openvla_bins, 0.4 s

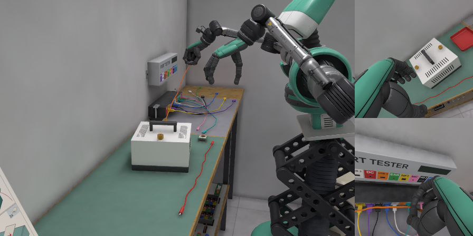R 64 -262 1822, -17 98 13, -74 -21 64, 0, tips 18 39 107, 20 52 109, 6 45 63, -10 43 56, -22 42 51. L 147 -120 1144, -1 95 30, 98 6 -17, 61, tips 15 -9 125, 21 -85 126, 4 -85 125, -12 -86 122, -27 -87 110. Base. Camera 538, 1 -95 -30

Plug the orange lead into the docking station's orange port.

128 128 128 128 128 128 0 128 128 128 128 128 128 128 128 128 128 128 128 128 128 128 128 128 128 128 128 128 161 128 128 128 128 128 128 128 128 128 128 128 128 128 128 128 125 122 128
